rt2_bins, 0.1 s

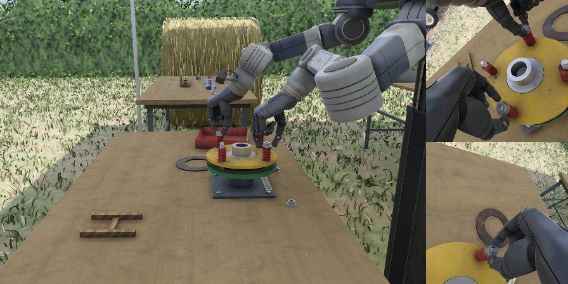R 502 -58 154, 0 0 -100, 70 -72 0, 4, tips 12 33 124, 16 60 125, 7 45 63, -11 43 56, -22 42 51. L 383 64 151, 0 0 -100, -100 5 0, 14, tips 15 -26 124, 15 -68 126, 6 -43 74, -10 -40 66, -21 -39 59. Base. Camera 552 992 424, -3 -96 -28, -100 3 -1

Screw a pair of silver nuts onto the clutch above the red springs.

0 128 128 128 128 128 128 255 128 128 128 128 128 128 128 128 128 128 128 128 128 128 128 128 128 128 128 128 128 218 128 128 128 128 128 128 128 128 128 128 128 128 128 128 128 128 128 128
